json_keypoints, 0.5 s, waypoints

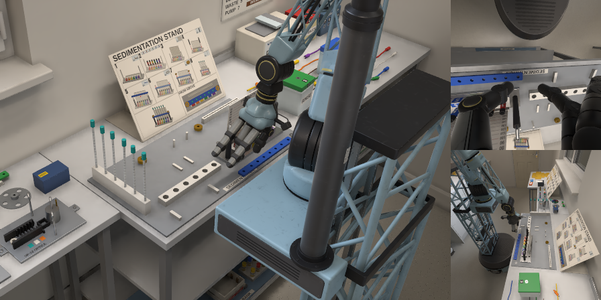R 388 -180 894, 8 17 -98, 5 98 17, 48, tips 0 -37 176, 30 123 159, 0 34 178, -30 121 160. Camera -419 969 1952, 49 -63 -60, -76 -65 6
{"arm": {"points": [377.9, -199.8, 1012.0, 386.3, -213.0, 888.2, 389.8, -146.1, 900.1], "thumb": [0.0, -36.8, 175.7], "index": [30.3, 122.9, 158.6], "middle": [0.0, 34.5, 177.9], "ring": [-30.3, 121.2, 160.1]}}

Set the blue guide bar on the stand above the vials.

{"arm": {"points": [361.4, -181.7, 964.1, 374.0, -192.4, 840.5, 362.2, -126.1, 852.4], "thumb": [0.0, -37.4, 175.6], "index": [30.3, 125.4, 156.2], "middle": [0.0, 34.6, 177.8], "ring": [-30.3, 125.5, 155.9]}}
